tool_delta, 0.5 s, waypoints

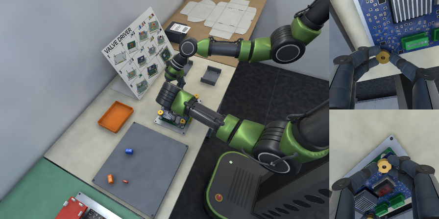R 15 718 633, 1 100 1, 89 -1 46, 14, tips 0 -18 145, 12 14 146, -12 13 146. L 46 717 455, 0 100 -1, 75 1 66, 14, tips 0 16 145, 12 -15 146, -12 -15 146. Base. Camera 766, -4 81 58, 100 5 0

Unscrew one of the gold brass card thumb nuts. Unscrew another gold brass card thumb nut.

R499500499502501371486t500517493i500491497m500488496 L502498500500500358486t500482492i500510497m500510496 B500500500
